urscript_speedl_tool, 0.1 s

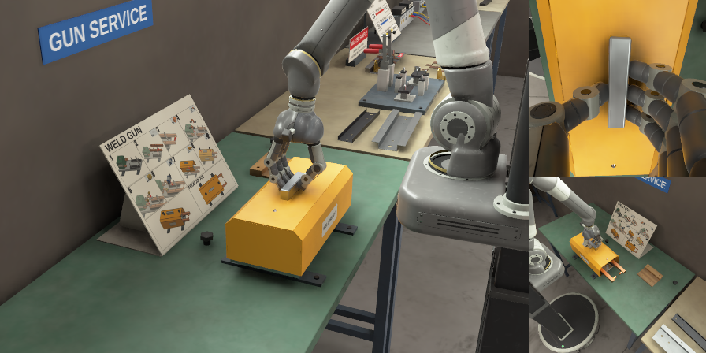R 73 673 1421, -7 100 -5, -91 -4 41, 17, tips 0 -21 175, 30 19 177, 0 19 177, -30 19 177. Base. Camera 851, 0 42 91, 100 0 0

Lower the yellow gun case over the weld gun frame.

speedl(in_tool([-0.003, -0.002, 0.024, 0.00, 0.00, 0.00]), a=5)
rq_move(252)
set_thumb([0.000, 0.000, 0.000])
set_index([0.000, 0.000, 0.000])
set_middle([0.000, 0.000, 0.000])
set_ring([0.000, 0.000, 0.000])
set_base([0.000, 0.000, 0.00])
